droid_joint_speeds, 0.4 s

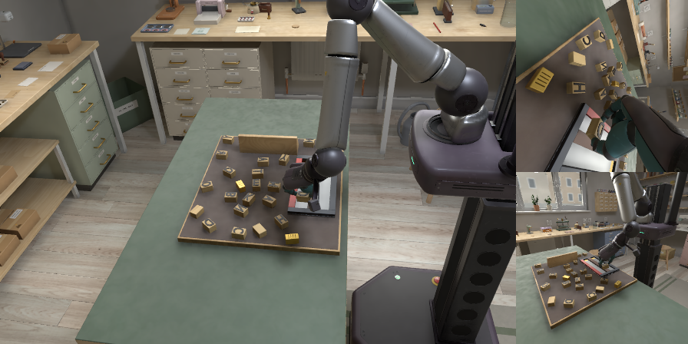R joints -4 51 29 118 -96 60 106, 432 69 82, -20 -47 -86, 98 -17 -13, 18, tips 15 25 124, 15 71 125, 6 45 63, -10 42 56, -22 42 51. Torso joints 779. Base. Camera 336 1000 901, 18 -77 -62, -98 -18 -7

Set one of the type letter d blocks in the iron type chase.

[0.03, 0.08, -0.07, 0.03, -0.32, -0.10, 0.02, 0.97, 0.000, 0.000, 0.000, 0.000, 0.000, 0.000, 0.000, 0.000, 0.000, 0.000, 0.000, 0.000, 0.000, 0.000, 0.000, 0.000, 0.000, 0.000, 0.000]
